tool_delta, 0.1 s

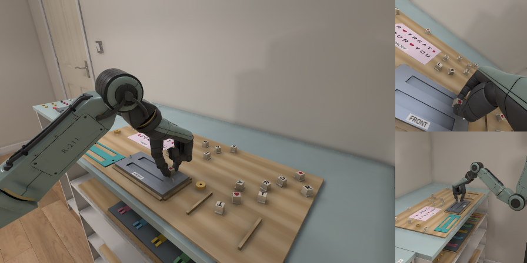R -76 313 479, -2 100 -2, 72 3 69, 3, tips 19 40 149, 21 72 150, 8 53 84, -13 49 74. Base. Camera 1220, 0 40 92, 100 1 0

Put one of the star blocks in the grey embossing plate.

R499498501497500500497t501504499i500497499m500500500r500500500 B500500500
